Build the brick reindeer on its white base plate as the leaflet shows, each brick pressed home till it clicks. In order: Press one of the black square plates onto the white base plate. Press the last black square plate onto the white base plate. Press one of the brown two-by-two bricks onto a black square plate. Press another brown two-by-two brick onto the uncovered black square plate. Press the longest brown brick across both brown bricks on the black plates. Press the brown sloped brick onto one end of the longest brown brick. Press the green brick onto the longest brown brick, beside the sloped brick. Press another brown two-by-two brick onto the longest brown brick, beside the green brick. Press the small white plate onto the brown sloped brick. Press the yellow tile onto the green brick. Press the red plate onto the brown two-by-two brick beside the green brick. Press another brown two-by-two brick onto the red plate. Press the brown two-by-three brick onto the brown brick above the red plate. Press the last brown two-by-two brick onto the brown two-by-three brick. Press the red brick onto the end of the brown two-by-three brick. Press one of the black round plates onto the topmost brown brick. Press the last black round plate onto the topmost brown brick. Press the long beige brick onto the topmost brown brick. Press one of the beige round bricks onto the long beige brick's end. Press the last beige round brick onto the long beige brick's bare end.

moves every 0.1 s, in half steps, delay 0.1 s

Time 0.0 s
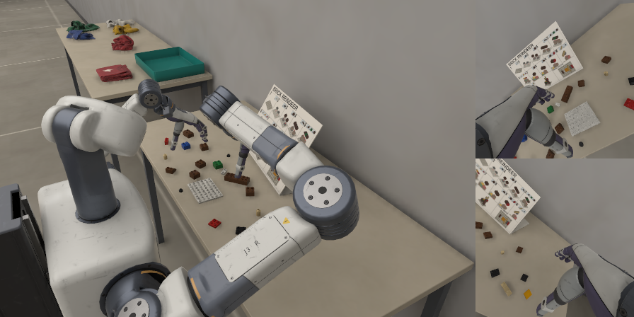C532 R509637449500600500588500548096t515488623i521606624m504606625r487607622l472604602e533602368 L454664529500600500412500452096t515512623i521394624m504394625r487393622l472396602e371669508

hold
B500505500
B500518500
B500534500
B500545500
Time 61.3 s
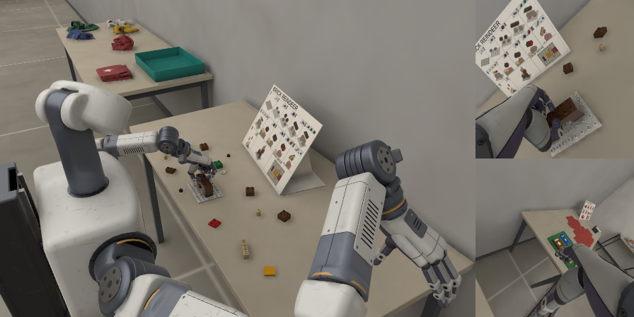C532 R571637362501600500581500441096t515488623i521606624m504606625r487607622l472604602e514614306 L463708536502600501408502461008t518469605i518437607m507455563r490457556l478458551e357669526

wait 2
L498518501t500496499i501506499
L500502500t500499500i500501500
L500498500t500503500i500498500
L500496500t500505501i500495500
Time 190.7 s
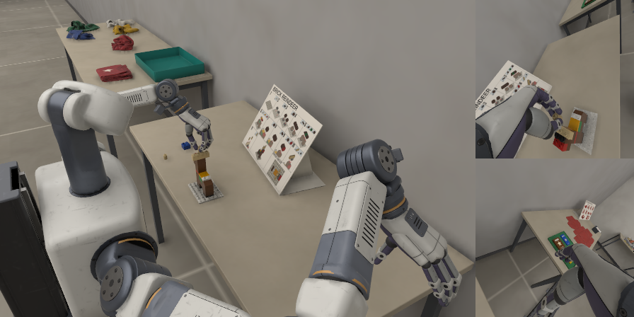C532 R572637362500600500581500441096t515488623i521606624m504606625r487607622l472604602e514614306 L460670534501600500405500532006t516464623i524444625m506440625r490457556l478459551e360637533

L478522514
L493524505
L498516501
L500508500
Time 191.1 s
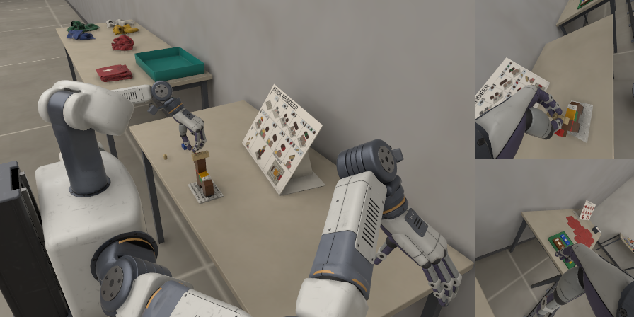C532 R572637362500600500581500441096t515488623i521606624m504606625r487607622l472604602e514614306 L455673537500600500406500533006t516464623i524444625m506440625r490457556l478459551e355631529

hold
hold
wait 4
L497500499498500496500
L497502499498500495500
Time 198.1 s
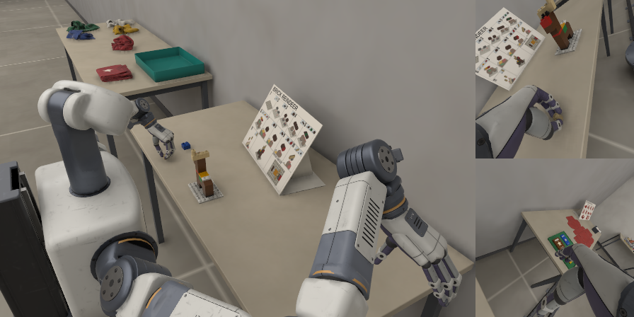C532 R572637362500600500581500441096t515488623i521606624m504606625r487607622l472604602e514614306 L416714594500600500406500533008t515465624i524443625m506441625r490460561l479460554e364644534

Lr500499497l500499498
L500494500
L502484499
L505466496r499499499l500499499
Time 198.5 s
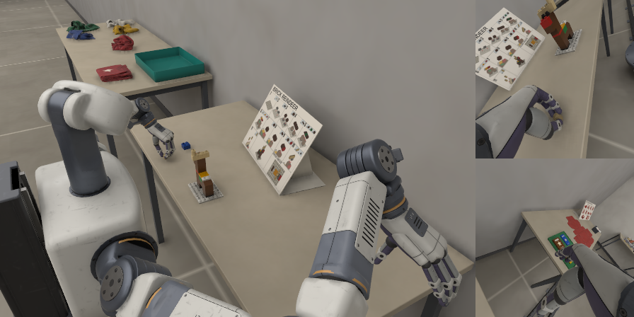C532 R572637362500600500581500441096t515488623i521606624m504606625r487607622l472604602e514614306 L416713594500600500406500533008t515465624i524443625m506441625r491459558l479459552e363644534

L511450486
L528436470
L547428453r500499499
L559430441
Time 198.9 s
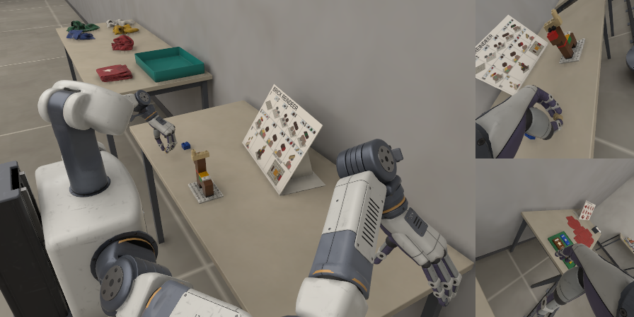C532 R572637362501600500581500441096t515488623i521606624m504606625r487607622l472604602e514614307 L420702589500600500406500533008t515465624i524443625m506441625r490458557l478458551e360640533

L565438434501500497500
L566444431
L568448431
L568450431
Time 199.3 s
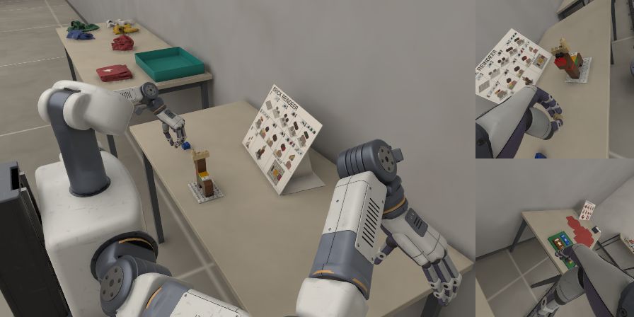C532 R572637362500600500581500441096t515488623i521606624m504606625r487607622l472604602e514614307 L433690576501600501406500533008t515465624i524443625m506441625r490458556l478458551e355634530

L570450430
L568452431
L571454429499500498500
L571458429
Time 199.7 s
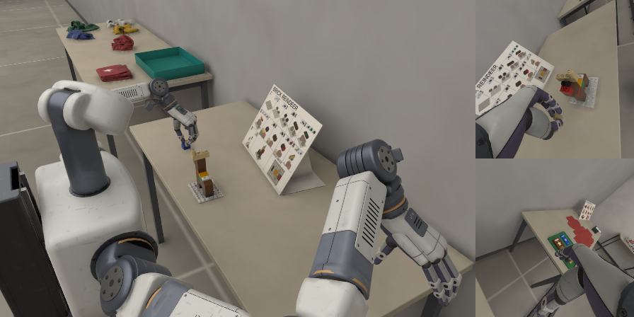C532 R572637362500600500581500441096t515488623i521606624m504606625r487607622l472604602e514614307 L448679561501600501406500533008t515465624i524443625m506441625r490458556l478458551e356634530

L571460429
L563470435
L554482443
L539498461
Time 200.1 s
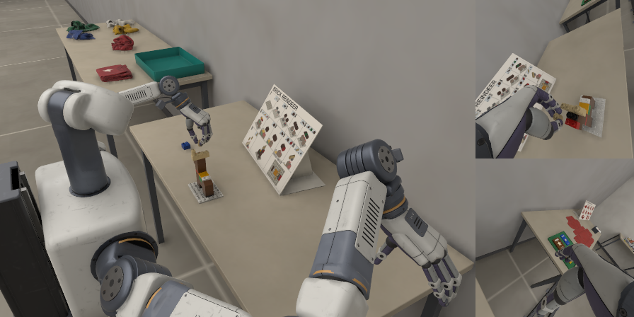C532 R572637362500600500581500441096t515488623i521606624m504606625r487607622l472604602e514614307 L462672547501600501406501533008t515465624i524443625m506441625r490458556l478458551e362640534

L524510476499500498500
L511514491
L503510497
hold
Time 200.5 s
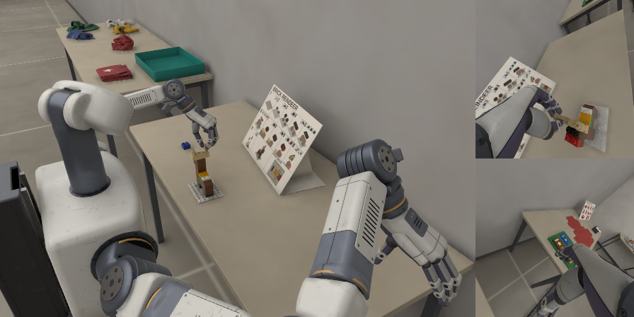C532 R572637362500600500581500441096t515488623i521606624m504606625r487607622l472604602e514614307 L466674542502600500406502533008t515465624i524443625m506441625r490458556l478458551e366643536

L500502500
hold
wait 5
L497502499
L497504499
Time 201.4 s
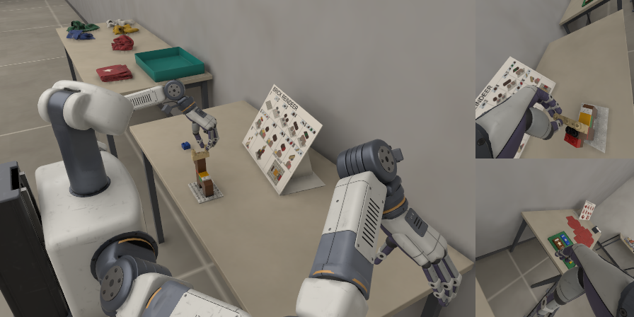C532 R572637362500600500581500441096t515488623i521606624m504606625r487607622l472604602e514614306 L466674542502600500406502533008t515465624i524443625m506441625r490458556l478458551e366643536

hold
L500504500
L500504500
L500508500
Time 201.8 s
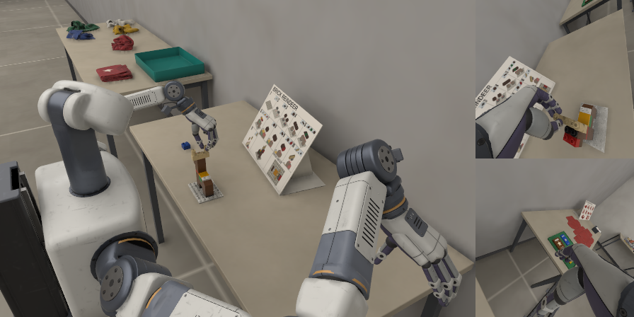C532 R572637362500600500581500441096t515488623i521606624m504606625r487607622l472604602e514614306 L466675542502600500406502533008t515465624i524443625m506441625r490458556l478458551e365642535

L500510500
hold
Lt501491498i499504499m500506498r500499499
Lt501490497i498505498
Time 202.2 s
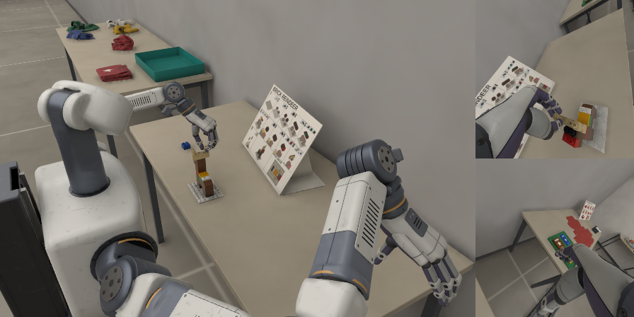C532 R572637362501600500581500441096t515488623i521606624m504606625r487607622l472604602e514614306 L466676542502600500406502533008t515465624i524443625m506441625r490458556l478458551e365642535

Lt501489497
hold
L500508500i499504499
L500512500
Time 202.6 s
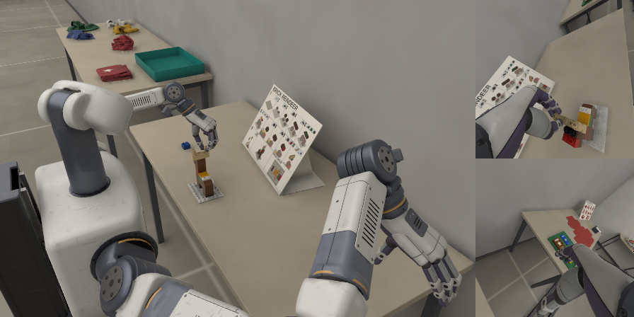C532 R572637362500600500581500441096t515488623i521606624m504606625r487607622l472604602e514614306 L466676542502600500406502533007t515465624i523443624m506442625r490457556l478458551e365642535

hold
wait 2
L500506500t501495498i500502499m500503498
L500500500t499500500i500501500m500501500
L500498500t500502500i500498500m500498500
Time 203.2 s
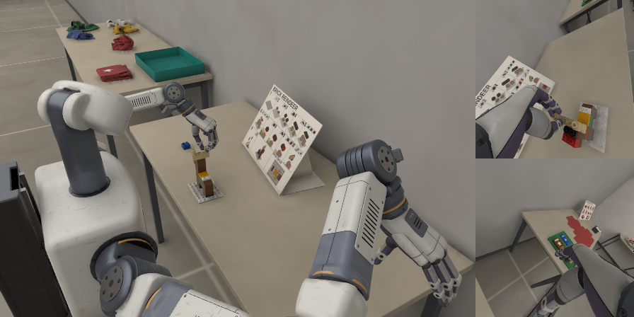C532 R572637362500600500581500441096t515488623i521606624m504606625r487607622l472604602e514614306 L466676542502600501406502533008t515465624i523443625m506441625r490457556l478458551e365642535

L500492500t500504500i500496500m500496500
L500480500t500510500i500488500m500489500r500501502l500501502
L499464498t500523500i500475500m500476500r500503503l500502504
L494456487t500523500i500475500m500476500r500502506l500501503
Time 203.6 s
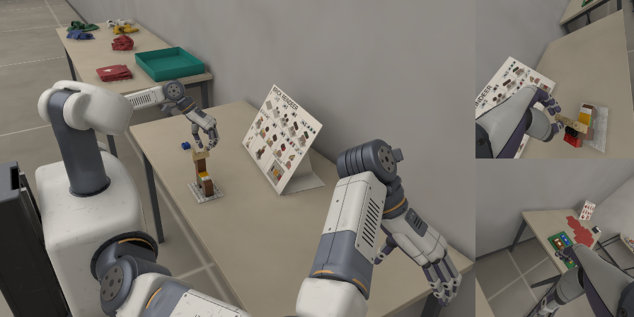C532 R572637362500600500581500441096t515488623i521606624m504606625r487607622l472604602e514614306 L466673542502600500406502533022t515472624i523436625m506434625r490458557l478459552e366643535

L490454472t500517500i500483500m500484500r500501504l501501505
L482452453
L476448436r500500502l501501504
L471448430499500503500r500500502l500500502
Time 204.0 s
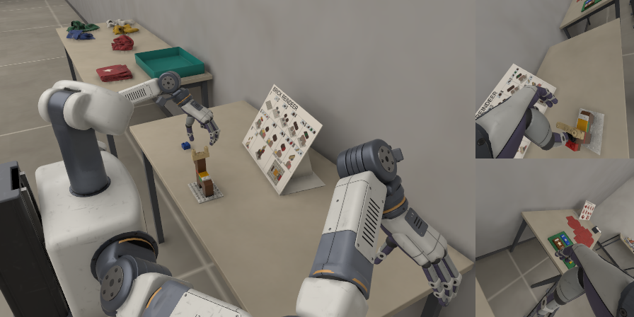C532 R572637362500600500581500441096t515488623i521606624m504606625r487607622l472604602e514614306 L463663535502600501406502533063t515493624i523414625m506414625r490459562l479460557e364641535

L472450427499500503500r500500502l500500502
L472452427r500500502l500500501
L472454427r500500502
L474464437499500503500r500500502
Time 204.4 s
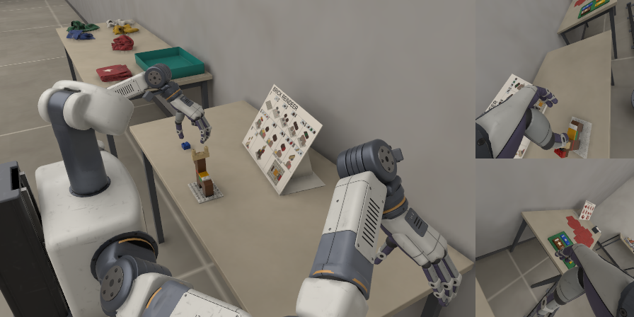C532 R572637362500600500581500441096t515488623i521606624m504606625r487607622l472604602e514614307 L457653520501600501406501533064t515493624i523414625m506414625r490459564l479461559e361638533

L480476450
L487492466
L493504479
L498506490
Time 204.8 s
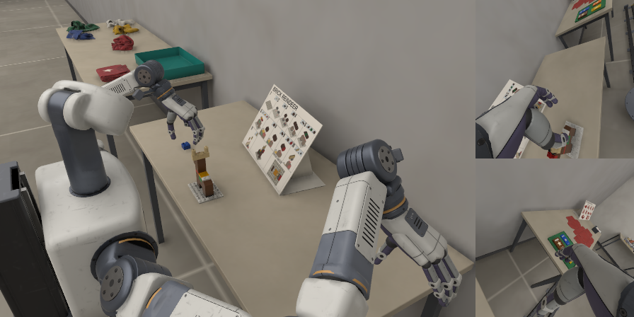C532 R572637362500600500581500441096t515488623i521606624m504606625r487607622l472604602e514614307 L453649510500600501406500533064t515493624i523414625m506414625r490459566l479461559e360637533

L498504496
hold
hold
hold
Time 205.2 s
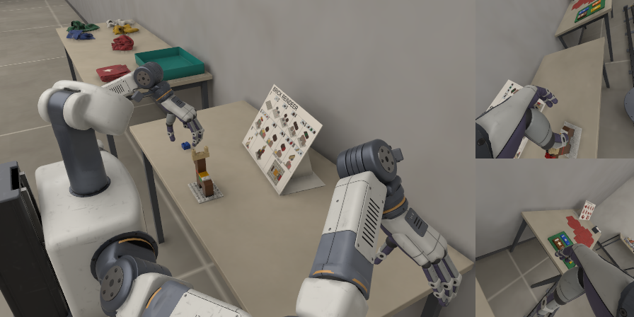C532 R572637362500600500581500441096t515488623i521606624m504606625r487607622l472604602e514614307 L453650510500600500406500533064t515493624i523414625m506414625r490459566l479461559e358636532

hold
hold
hold
hold
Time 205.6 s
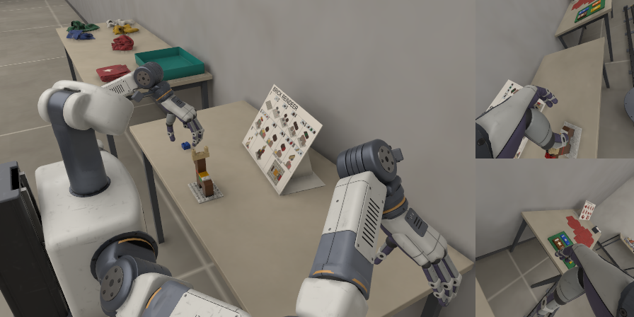C532 R572637362500600500581500441096t515488623i521606624m504606625r487607622l472604602e514614306 L453650510500600500406500533064t515493624i523414625m506414625r490459566l479461559e358636532

hold
hold
hold
hold
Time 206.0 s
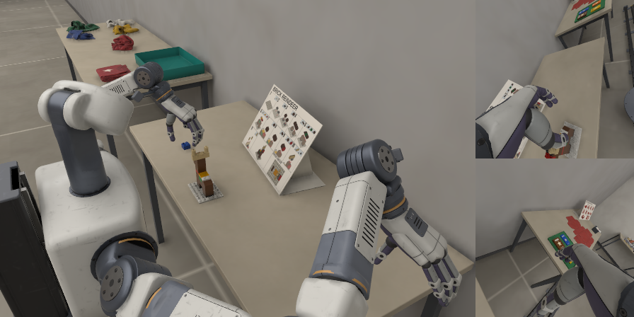C532 R572637362500600500581500441096t515488623i521606624m504606625r487607622l472604602e514614306 L453650510500600500406500533064t515493624i523414625m506414625r490459566l479461559e358636532

done
